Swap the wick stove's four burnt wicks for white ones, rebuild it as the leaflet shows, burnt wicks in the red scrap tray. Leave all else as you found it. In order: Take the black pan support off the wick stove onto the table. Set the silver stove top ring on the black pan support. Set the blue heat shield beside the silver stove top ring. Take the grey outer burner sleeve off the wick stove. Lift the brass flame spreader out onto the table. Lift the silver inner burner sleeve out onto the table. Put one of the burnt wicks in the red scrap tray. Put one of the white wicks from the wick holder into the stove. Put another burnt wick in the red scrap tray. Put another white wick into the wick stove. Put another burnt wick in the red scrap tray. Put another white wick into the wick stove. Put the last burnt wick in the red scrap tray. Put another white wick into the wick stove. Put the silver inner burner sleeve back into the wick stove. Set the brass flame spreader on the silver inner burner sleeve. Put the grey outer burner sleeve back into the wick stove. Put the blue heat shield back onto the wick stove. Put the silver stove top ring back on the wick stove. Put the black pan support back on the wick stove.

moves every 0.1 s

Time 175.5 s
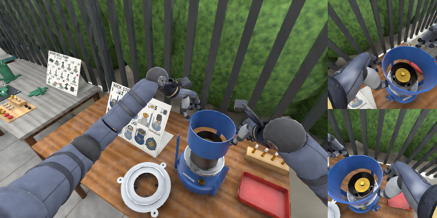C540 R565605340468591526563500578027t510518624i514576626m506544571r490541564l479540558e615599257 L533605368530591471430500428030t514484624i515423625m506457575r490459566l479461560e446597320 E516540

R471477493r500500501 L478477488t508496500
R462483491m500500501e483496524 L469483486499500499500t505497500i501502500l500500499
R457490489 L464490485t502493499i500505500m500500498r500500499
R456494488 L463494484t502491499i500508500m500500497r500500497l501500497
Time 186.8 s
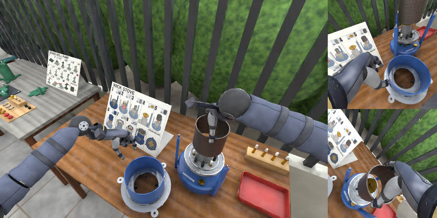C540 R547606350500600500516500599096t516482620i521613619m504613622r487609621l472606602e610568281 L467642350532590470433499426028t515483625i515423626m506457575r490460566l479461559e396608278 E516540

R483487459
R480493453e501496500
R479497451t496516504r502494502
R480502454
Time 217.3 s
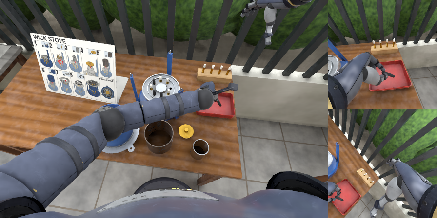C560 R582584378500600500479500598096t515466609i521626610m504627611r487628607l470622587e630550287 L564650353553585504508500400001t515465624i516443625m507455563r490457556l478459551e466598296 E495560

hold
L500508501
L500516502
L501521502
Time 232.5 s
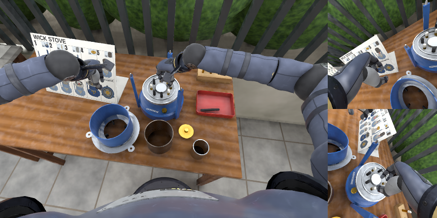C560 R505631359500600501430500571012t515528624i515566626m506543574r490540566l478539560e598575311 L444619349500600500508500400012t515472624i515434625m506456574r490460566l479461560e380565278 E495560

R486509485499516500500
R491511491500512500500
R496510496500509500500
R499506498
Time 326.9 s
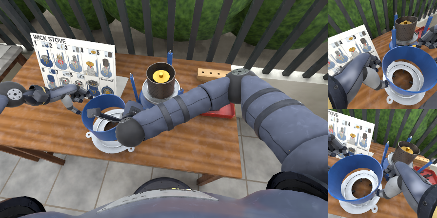C560 R468631319460591511526500597031t513515625i514578625m506544574r490540566l479539559e556584317 L429631332539591486465500406031t513485624i515422626m507456574r490460566l478461560e369571246 E495560

R501457504i503496500e501481509 L510459502
R503457506e503479509 L512459503
R505458507500500501500t505504500i501497500e504480508 L514460505499502499500t508496500i502503500
R507460509t503506500i501494500m500500499r500500499l500500499e507481507 L517461507
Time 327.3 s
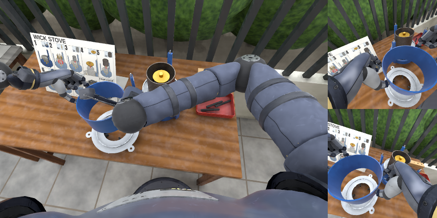C560 R471614321460591511527500596030t514516624i515578625m506544574r490540566l479539559e558576321 L432614335538591485464500407031t514485625i515422626m507456574r490460566l478461560e369567247 E495560

R509462511t502510499i501491499m501500497r500500497l501500497e510482506 L519463509
R512464513e514480506 L521465511
R515466515501500501500t503508499m500500497r500500497 L524467513t508495499i502503500
R518470517t504506500i502493500m500500497r500500497l500500498 L527472515500501499500i502504500e509504528
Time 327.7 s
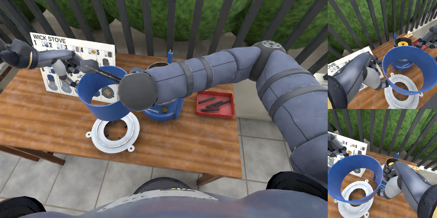C560 R478600327460591512527500596026t511519623i514577625m506544571r490540563l479539557e564568323 L439600340539591485464500407031t514485624i515423625m507456574r490460566l478461560e371568255 E495560

R520475518500500501500t504503501i502495500m500500497r500500497l500500498 L529477517t508494499
R522481520t505501501i502497500m500500497r500501498l500501498 L531482519
R524485522m500500499l500501500 L533486521500501499500
R527489524t505500500i502498500m500500501r499501501 L536491522t508493500
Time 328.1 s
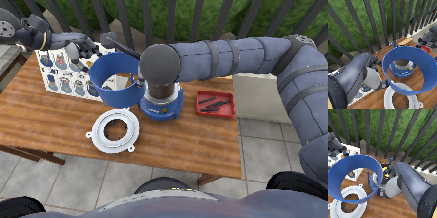C560 R487594334461591511528500596027t511519624i513577625m506544568r491540560l479540555e577564322 L448594348539591485463500407030t514485624i515423626m507456574r490460566l478461560e376570269 E495560

R529493525501500501500m500500503r499500502l500500502e537493491 L537495523500501499500
R529496526t504500500r500500502e536492490 L538497524
R529498526i501499500m500500502r500500502l500499502 L538499524t508493500
R529500526m500500502r500500502 L538501524500501499500
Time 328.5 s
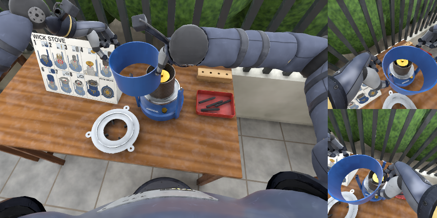C560 R503592346461591512529500596027t510518624i513577625m506544571r490540563l478539557e593561318 L463592360539591484463500407030t515484624i515423626m507456574r490460566l478461560e386573283 E495560

R528500525t505500500 L537502524i501504499
R528502525501500501500i502499500l501500501 L537503524t508492499
R528504524m500500501r500500501e525498485 L537505523e530499526
R525508522e523498485 L534508521
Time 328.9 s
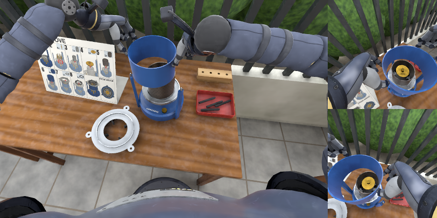C560 R514594356461591512529500596027t511518624i513578625m506543572r490540564l479539558e605561311 L475594370539591484462500408029t515484624i515423625m507456574r490460566l478461560e398574295 E495560

R520511518 L529512517i501505500
R511518511 L519519509
R502525504 L511526503
R497532500m500500501 L506533499500501499500
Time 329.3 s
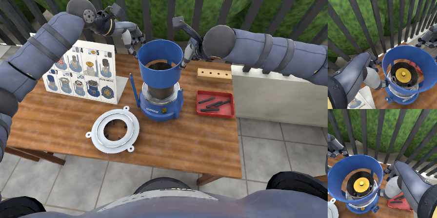C560 R521602361460591512529500596027t511519624i514578625m506543573r490540565l479539558e610564306 L482602375539591484462500408029t515483624i515423625m507456574r490460566l478461560e405577298 E495560

R495537499t504499501l500500501 L504538498
R496538499 L505539498
R497536500e495515498 L506536498
R496528499e496511499 L505529498i501506500
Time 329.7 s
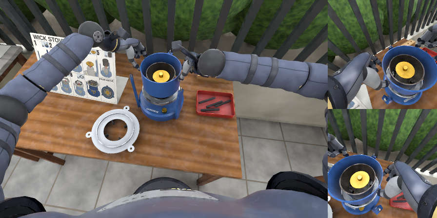C560 R522620361461591512529500596028t510518624i514578625m506543573r490540565l479539559e610571304 L482620375539591483461500408029t515483624i515423625m507456574r490460566l478461560e407584296 E495560

R495519499e496510499 L505520498
R495509499e497505500 L504510498
hold
hold
L505499498t508492500
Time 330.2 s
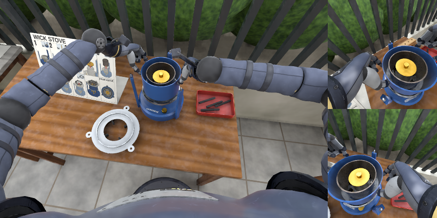C560 R521624361461591512529500596028t510518624i514578625m506543573r490540565l479539559e609574304 L482624375539591484461500408029t515484624i515423626m507456574r490460566l478461560e408586295 E495560

hold
hold
Lt508491499
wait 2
R495500499500500501500 L504500498
R494502498 L504502497
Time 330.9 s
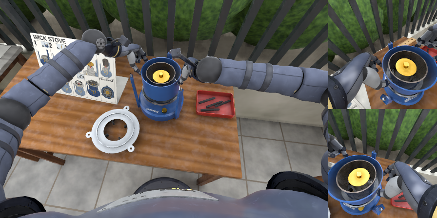C560 R521625361461591512530500595028t510518624i514578625m506543573r490540565l479539559e609574304 L482624375539591484461500408028t515483625i515423626m507456574r490460566l478461560e408586295 E495560

R494502498 L504502497500500500500i502505499
R495501499 L504502498
R495503500 L505504498t508493498
R496505500 L505507498
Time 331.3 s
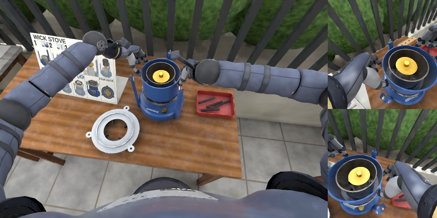C560 R521626361461591512530500595028t510518624i514578625m506543573r490540565l479539559e609575304 L482626375538591484461500408028t515482624i515423625m507456574r490460566l478461560e408587295 E495560

R496506499 L505508498
R495506499 L505507498t507493499i501505500
R495504499 L505504498
hold
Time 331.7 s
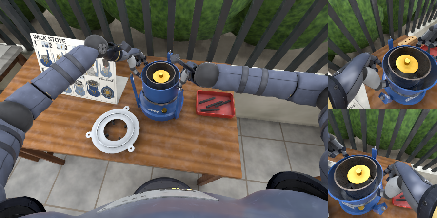C560 R521629361461591512530500595028t510518624i514578625m506543573r490540565l479539559e608576303 L482629375538591484461500408028t516483624i515424625m507456574r490460566l478461560e408588294 E495560

Lt507493500i501504500
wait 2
R499499499 L502499499
R503499498 L499499501
R506498497 L495499502t506494500
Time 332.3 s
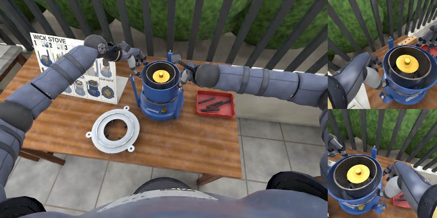C560 R522629360460591512530500596028t512518624i514578625m506543573r490540565l479539559e609576303 L481629375539591484461500408025t518480624i516426625m507456574r490460566l478461560e408588294 E495560

R507498496 L493499503i500501500
R505499497 L494499502t501499500i499498500
Rt501499500m500500501r500500501 Lt496503500i499496500
Lt494505500
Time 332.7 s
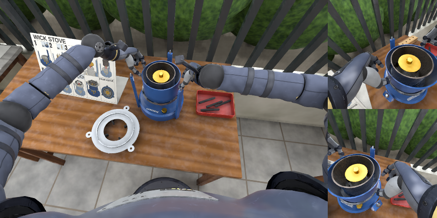C560 R524629359460591512529500596028t515517624i515576625m506543574r490540565l479539559e611576301 L479629376539591484461500408022t521478624i515425625m507456574r490460566l478461560e408588294 E495560

Lt495505500
R501498500 L500498500t497504500
R501489500 L500489500
R500479500t500498500i500503500 L499478500t499504500i500497500
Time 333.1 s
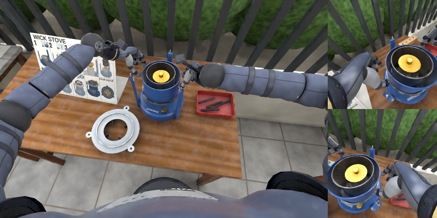C560 R524627359460591512529500596029t515516624i515576625m506543574r490540566l479539559e612575301 L479627376539591483461500408028t516483624i515423625m507456574r490460566l478461560e407587294 E495560

R497469497501500501500e502485504 L496469497500500499500e490486502
R493464493501499502500 L491466494499500498500
R485470486 L482473488
R478482479500499502500 L473486482499500498500
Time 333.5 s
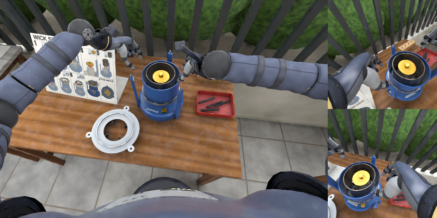C560 R521614356458590513529499596032t515515624i515579625m506543574r490540566l479539559e611570303 L475615373540590483461500408033t515486624i515421625m507456574r490460566l478461560e401582293 E495560

R470495473 L464500477499500498500
R466505469500500502500e478515512 L459510473499500497500
R465514466501499503500e474519510 L458517472499500497500
R465519466501499503500e472523508 L459522473498500497500
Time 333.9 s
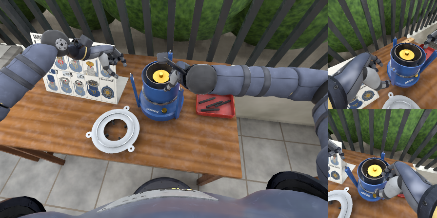C560 R507615344455588513528500596032t515515624i515579625m506543574r490540566l479539559e603576308 L459617362544588483462501408033t515486624i515421625m507456574r490460566l478461560e389583279 E495560

R466523467e469527506 L461525473498500498500
R468525469500499502500e468528503 L462527474499500498500
R469529470501499503500e470528499 L462529475499500497500
R470532471501499503500e471528495 L463530476498500497500
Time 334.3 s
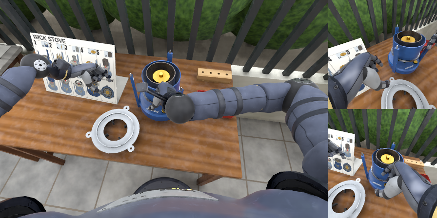C560 R493625330451586514527500596032t515515624i515579625m506543574r490540566l479539559e590587309 L442628351547586481462501408033t515486624i515421625m507456574r490460566l478461560e380584265 E495560

R473535473501499503500e474528491 L464532476498500498500
R476539476e477528488 L466534477499500498500
R480543480500499502500e481526486 L468537478499500498500
R483546483500499503500e486524485 L471540481499500497500
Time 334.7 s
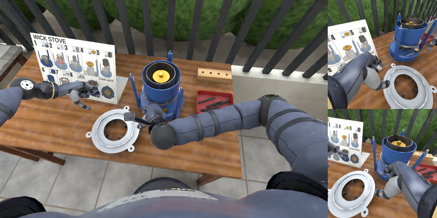C560 R482642320449585514525500597032t515515624i515579625m506543574r490540566l479539559e579599305 L428643342550584480462500408033t515486624i515421625m507456574r490460566l478461560e377585254 E495560

R488548488501499503500e490521484 L476543484499500497500
R492547491501500503500e493518484 L482544487499500498500
R497538495e496513487 L489537492499500499500
R499527498500499502500e498508492 L495528496499500499500
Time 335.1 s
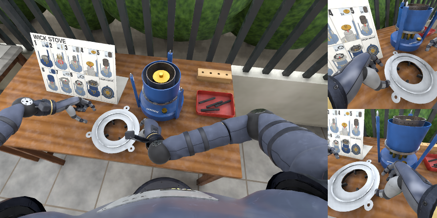C560 R478661316445583514525500597032t515515624i515579625m506543574r490540566l479539559e576607298 L419661336553582478462500407033t515486624i515421625m507456574r490460566l478461560e381592252 E495560

R500514500500499501500 L499514499
L500505500
hold
hold
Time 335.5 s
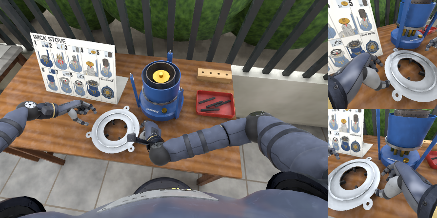C560 R478665316444582514524500597032t515515624i515579625m506543574r490540566l479539559e575608297 L419665336553582478462500407033t515486624i515421625m507456574r490460566l478461560e382595253 E495560

hold
R501500500
hold
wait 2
R500507500 L500507500
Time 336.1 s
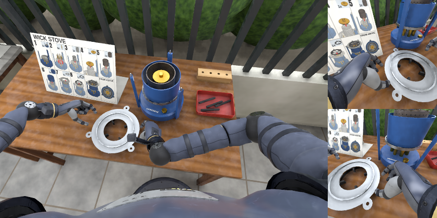C560 R478665316445582514524500597032t515515624i515579625m506543574r490540566l479539559e576608297 L419665336553582478462500407033t515486624i515421625m507456574r490460566l478461560e382594253 E495560

R500514501 L500514500
R500519501 L501519500
R500520501 L500520500
R499520500e494505496 L502520499
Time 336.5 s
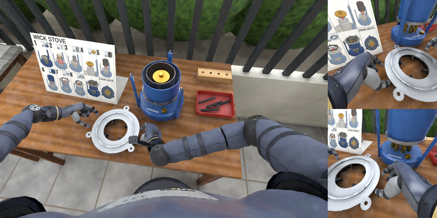C560 R478672316445582514524500597032t515515624i515579625m506543574r490540566l479539559e575610295 L419672336553582478462500407033t515486624i515421625m507456574r490460566l478461560e386598255 E495560

R497518500e492504497 L503518499
R494512501e491503498 L505513498
R493506502 L507506497
R493501502 L507502497
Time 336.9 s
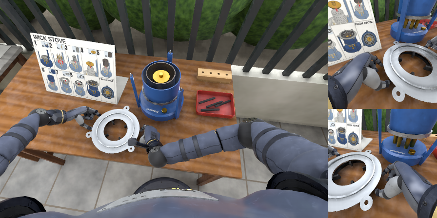C560 R476678317445582514524500597032t515515624i515579625m506543574r490540566l479539559e571612294 L421678335553582478462500407033t515486624i515421625m507456574r490460566l478461560e389601255 E495560

R495500501 L505500497
R497500500 L503500498
R499500500
hold
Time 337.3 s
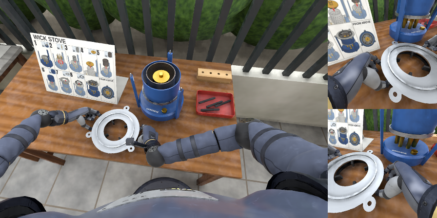C560 R474678317445582514524500597032t515515624i515579625m506543574r490540566l479539559e570612294 L422678334553582478462500407033t515486624i515420625m507456574r490460566l478461560e389601254 E495560

hold
R501492500 L500491500
R500483500 L500482500
R500473500e504492509 L501473500
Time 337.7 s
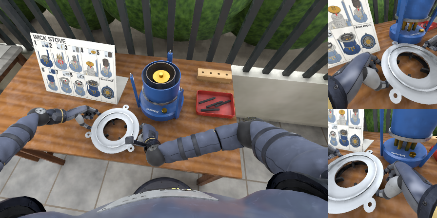C560 R474675317445582514524500597032t514515624i515579625m506543574r490540566l479539559e571611294 L422674334553582478462500407033t514486624i515420625m507456574r490460566l478461560e387600253 E495560

R500466500e505490511 L502467500e482480494
R500461500e505489511 L502462501i500501500
R501459501500501500500e505489511 L502459502
R502459502e504488512 L503459502t502499500
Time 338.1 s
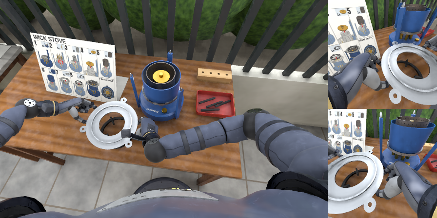C560 R475657317445582514525500597032t514514624i515579625m506543574r490540566l479539559e573607299 L423657335553582478462500407033t514486624i515421625m507456574r490460566l478461560e379591251 E495560

R503459503t502500500e504487512 L504459503
R504458503e505487512 L505459504
R505459504i499500500e505486511 L506459505
R506460506e505485511 L507460505500501500500t502499500
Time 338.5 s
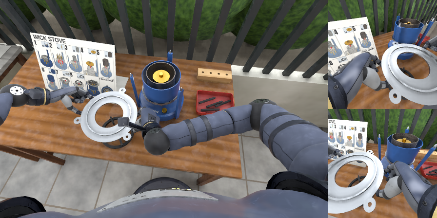C560 R477640319445582514525500597032t515514624i515579625m506543574r490540566l479539559e575601304 L425639337553582478462500407033t514486624i515421625m507456574r490460566l478461560e375582250 E495560

R508460507t502499500e506484512 L509461507t503499500
R510461508500501500500e508484511 L512462509
R513462510i501500501e510483510 L514462511
R515463513t502500500e514481510 L516464513t502499501i500500501
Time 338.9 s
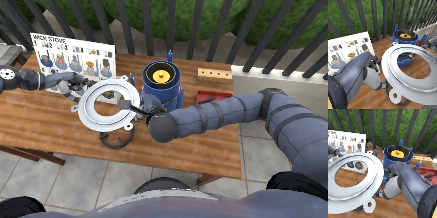C560 R482624323445582515526500597033t515513624i514580626m506543574r490540566l479539559e579594308 L430623341553582478461500408033t515486624i515421625m507456574r490460566l478461560e373577253 E495560

R518466515e518480508 L519468514
R520470517t502501500i501499500e522479506 L522471517
R523474518e525480502 L524475519500501500500t502498500
R525479520i501499499e528481499 L526479520
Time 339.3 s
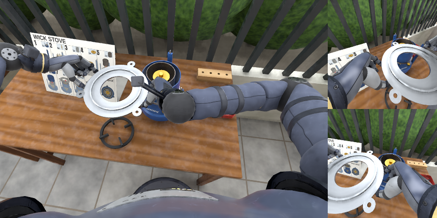C560 R491612330445582515526500597033t515513624i515580626m506543574r490540566l479539559e588586311 L439611348552582477460500408033t515486625i515420626m507456574r490460566l478461560e376577261 E495560

R526483521500501501500e530482496 L527484521i501501499
R527488522e531483492 L529489522
R529491523t502502500 L531492523t503499499
R531495525 L532496525
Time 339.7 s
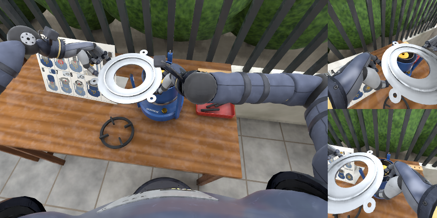C560 R503607339445582515527500596033t515514624i515579625m506543574r490540566l479539559e601579307 L452607358552582477460500408031t515485624i515421625m507456574r490460566l478461560e382579273 E495560

R532497525 L533498526500500500500
R532499525i500499500 L533500526t502500500
R532501525500501500500e525486484 L533502525
R531504524e522487485 L532505525
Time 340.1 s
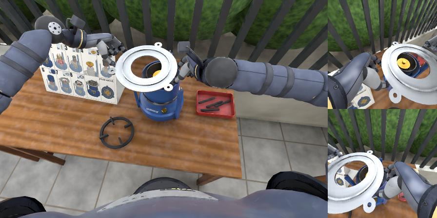C560 R515607349445582515527500596032t515514624i515579625m506543574r490540566l479539559e614573300 L464607367552582476460499408032t515485624i515421625m507456574r490460566l478461560e393581286 E495560

R530507523 L531509524500501500500
R525513520 L527514521
R520517516 L521518516
R512518509 L513519510i500499500
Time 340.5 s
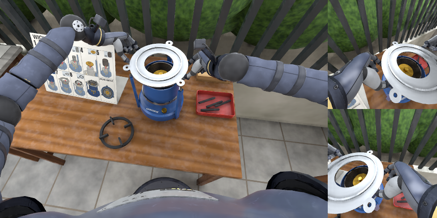C560 R527613358445582515527500596032t515514624i515579625m506543574r490540566l479539559e620571294 L475613377552582475459499409032t515485624i515421625m507456574r490460566l478461560e404582295 E495560

R505515503 L506517504
R501509500 L501510501t502500501
Ri500500501 L500504500t502501501
Li499500501
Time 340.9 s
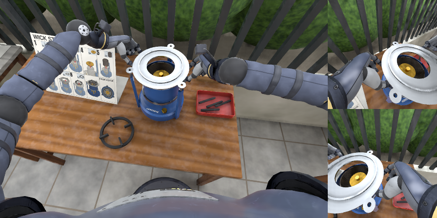C560 R528617359445582515527500596033t515514624i515580626m506543574r490540566l479539559e621572293 L477616378552582476459499409033t515486625i515420625m507456574r490460566l478461560e407584296 E495560

Rt501501501
hold
R499499500i500498500 Li500501500
L500499499t502499500
Rt501502499 Li501501499
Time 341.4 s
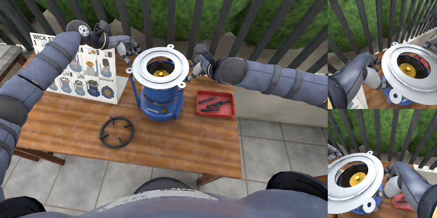C560 R528617359445582515527500596033t515514625i514579626m506543574r490540566l479539559e621573293 L476616378552582476459499409033t515487625i514421626m507456574r490460566l478461560e407584296 E495560

Lt502498499
Ri501499499
hold
Ri501499499 Lt501499500
R500500500t502500500 L500500500
R500503501 L500502500
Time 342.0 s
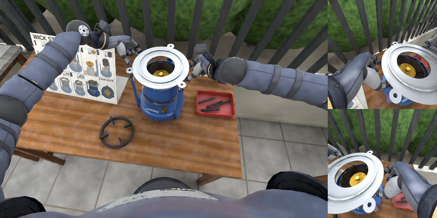C560 R528616359445582516527500596031t515515624i515579625m506543574r490540566l479539559e621573293 L476617378552582476459499409032t515486624i515421625m507456574r490460566l478461560e407584296 E495560

R500505501499500501500 L500504501
R499504501 L500503500500499501500
R499502501 L500502500
R500504500 L500505499
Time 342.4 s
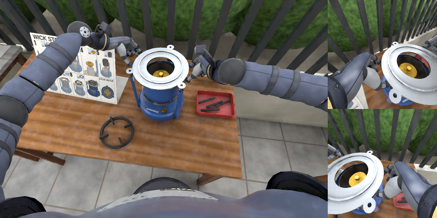C560 R528618359444582515527501596032t515514624i515579625m506543574r490540566l479539559e620573293 L476618378552582476460499408032t515486624i515421625m507456574r490460566l478461560e407584295 E495560

R500508499 L500509499
R500512499i500500501 L500512499
R500513500 L500512500
R500511500e498502501 L500511500
